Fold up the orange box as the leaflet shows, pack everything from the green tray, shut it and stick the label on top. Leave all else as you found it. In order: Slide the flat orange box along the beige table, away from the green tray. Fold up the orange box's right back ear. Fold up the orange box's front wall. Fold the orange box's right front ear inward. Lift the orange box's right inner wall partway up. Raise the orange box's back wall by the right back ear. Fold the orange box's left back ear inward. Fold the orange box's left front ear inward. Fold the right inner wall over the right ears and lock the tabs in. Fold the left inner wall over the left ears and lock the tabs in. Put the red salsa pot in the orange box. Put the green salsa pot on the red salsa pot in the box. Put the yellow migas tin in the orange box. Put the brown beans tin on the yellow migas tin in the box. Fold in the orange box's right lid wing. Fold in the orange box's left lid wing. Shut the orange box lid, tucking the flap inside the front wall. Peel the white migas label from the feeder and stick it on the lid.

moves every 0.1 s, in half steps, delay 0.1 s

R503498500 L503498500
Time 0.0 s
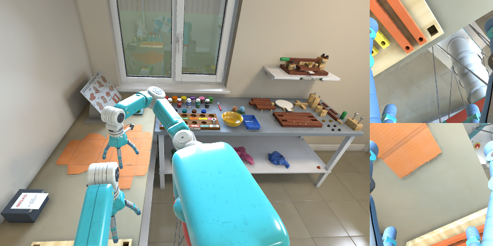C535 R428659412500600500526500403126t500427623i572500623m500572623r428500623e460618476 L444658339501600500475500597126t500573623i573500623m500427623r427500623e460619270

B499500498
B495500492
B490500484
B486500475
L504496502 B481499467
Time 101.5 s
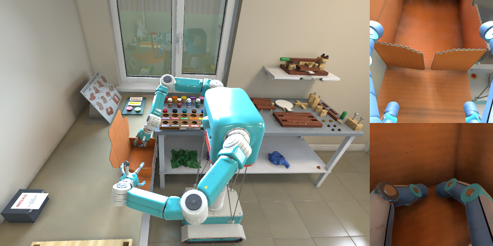C535 R430710487450587498437466570011t500486622i515500623m500510622r490500621e472631551 L440690411498550587560432541115t500564623i565500624m500436623r436500623e509656348

L517468448482466458500t500493500i489500500m500512500r512500500
L516466449481466459500t500495500i489500500m500512500r512500500
L516468449481464459500t500495500i489500500m500512500r512500500
L517468448482464458500t500494500i489500500m500512500r512500500
L516470452485468461500t500493500i489500500m500512500r512500500
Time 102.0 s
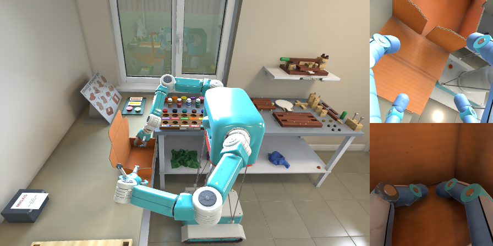C535 R430710487450587498437466570011t500486622i515500623m500510622r490500621e472631551 L445682396493566575514427567086t500553623i548500624m500454623r454500623e518640340

L508482471489480476500t500492500i488500500m500510500r510500500
Lt500491500i495500500m500505500r505500500
L497500500t500491500i495500500m500504500r504500500
Lt500498500i494500499m500505499r505500499
Lt500487498i478500494m500521494r522500494
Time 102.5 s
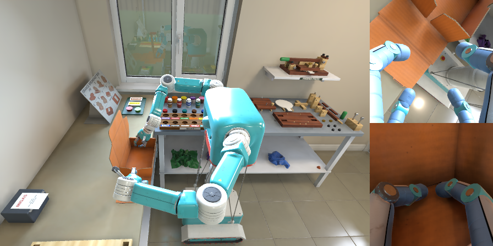C535 R430710487450587498437466570011t500486622i515500623m500510622r490500621e472631551 L447679391495572569495431572063t500540623i537500624m500465623r464500623e520634339

Lt500495500i498500500m500501500r501500500
R500500500500500500500t500506497i486500493m500488493r511500495 Lt500496500m500496501
R503506500501500502500t500512494i479500487m500480487r518500489 Li509500502
R506516501504502505500t500515492i475500484m500477484r522500486
R510512503504502505500
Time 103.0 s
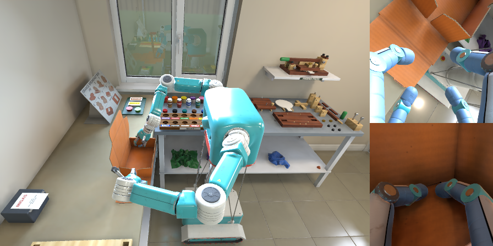C535 R430710487450587498437466570010t500486622i515500623m500509622r490500621e472631552 L446679391495572569495431572054t500534623i533500623m500467623r468500623e520635339

R510508503m500477484
R507508502501498502500 Lr499500500
R505508503501494502500
R505508503501492502500
R504506502503492500500
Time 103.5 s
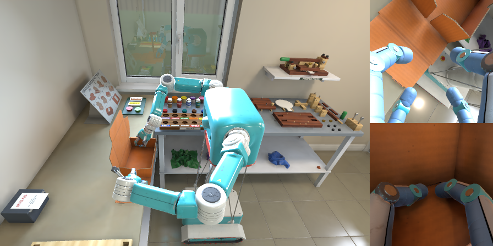C535 R431710487450586497435465568011t500486622i515500623m500509622r491500621e472631552 L446679391495572569495431572055t500534623i534500623m500466623r466500623e520634339

R504506502503494500500
hold
hold
hold
R504504502500496500500
R504502502
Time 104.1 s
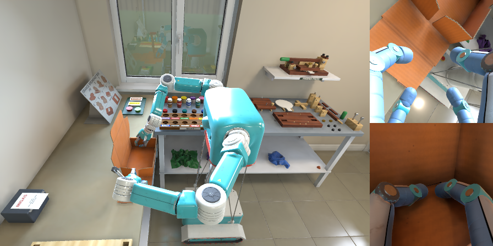C535 R431710487450586496434465566011t500486622i515500623m500510622r491500621e472630553 L446679391495572569495431572055t500534623i534500623m500466623r466500623e520634339

R503502500501496502500
hold
hold
R504502502t500512493i480500488m500481487r517500489
R505502503501500502500t500505498i492500496m500492496r507500496
R508500504503502500500t500499500i501500500m500501500r499500500
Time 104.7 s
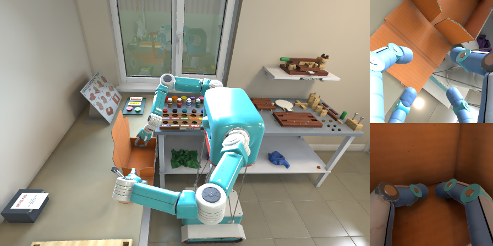C535 R431710487450586495433465565011t500485622i515500623m500510622r491500621e472630553 L446679391495572569495431572055t500534623i534500623m500466623r466500623e520634339

R510496503503502495500t500498500i502500500m500502500r498500500
R511484501503502485500t500497500i503500500m500503500r497500500
R513470500503502478500t500496500i503500500m500504500r496500500
R514456499502502470500t500489500i510500500m500515500r485500501
R517452499503502465500t500488500m500517500
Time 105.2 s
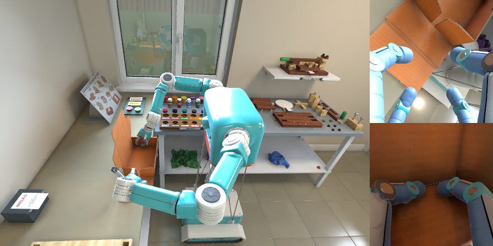C535 R433707488459591498431470566018t500481622i518500623m500513623r487500622e472628553 L446679391495572569495431572055t500534623i534500623m500466623r466500623e520635339

R517452499503502462500t500492500i507500500m500512500r489500501
R516454498501504463500t500499501i503500500m500505501
R514458492501508469500
R514464486500518474500t500502500
R512474473499534483500m500499500
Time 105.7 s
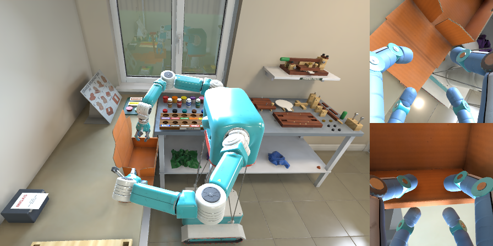C535 R438694487493600501429494570042t500472623i527500623m500527623r474500623e473624549 L446679391495572569495431572055t500534623i534500623m500466623r466500623e520634339

R507484461498550491500t500501500
R505490455500558497500
R504494453500560500500
R504498456498558501500
R502506460500554503500
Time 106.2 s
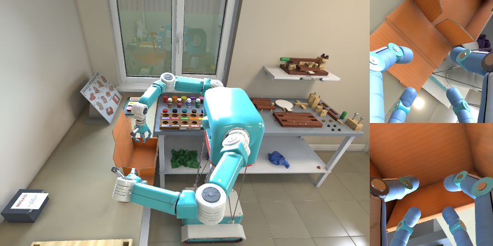C535 R440692475500600501470499595040t500473623i527500623m500527623r473500623e473624537 L446679391495572569495431572055t500534623i534500623m500466623r466500623e520634339

R503524472501540502500
R502544483500524500500
R501560494
R500566500
R501566502
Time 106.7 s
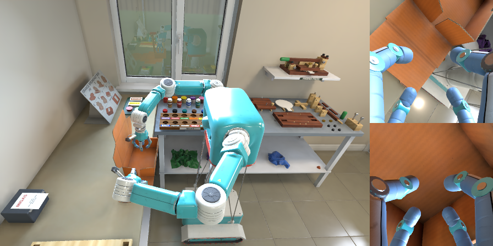C535 R440703470500600502495498600040t500473623i527500623m500527623r473500623e473632531 L446679391495572569495431572055t500534623i534500623m500466623r466500623e520635339

R501560502
R501534502
hold
R501508502
hold
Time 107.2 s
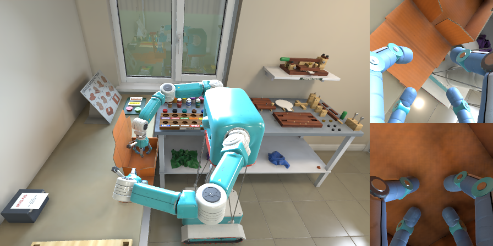C535 R440712470499600501495499600040t500474623i526500623m500527623r474500623e474637530 L446679391495572569495431572055t500534623i534500623m500466623r466500623e520634339

hold
R501514502t500499501r500500501
R501518502
hold
Rt500498501r499500501
hold
Ri501500501
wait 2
Rm500499500 L520532497500504500500
Rt500497501 L542566492502506499500
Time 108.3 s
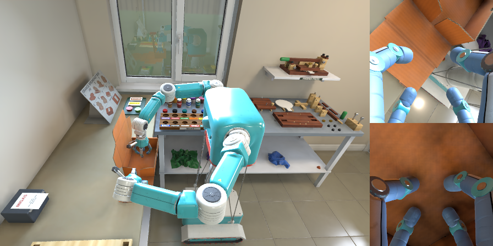C535 R440712470499600501495499600040t500474623i526500623m500527623r474500623e474637530 L447680391495572569496431572055t500534623i534500623m500466623r466500623e521635338

L551580490502506499500
L545576492500508500500
Rr499500502 L532572495503506500500
L521570494507504499500
Ri502500501 L509564495507502499500
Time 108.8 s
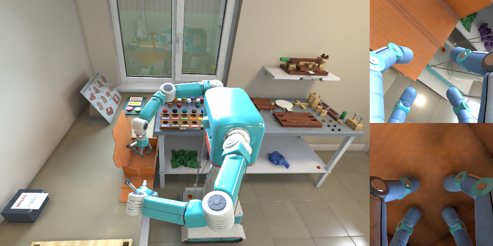C535 R440712470499600501495499600040t500474623i526500623m500527623r473500623e474637530 L458699389499571571499429571055t500534623i534500623m500466623r466500623e527641335

L502558499507500499500
Rt500496502 L499536498506500501500
L499510498503500500500
Rr498500502
hold
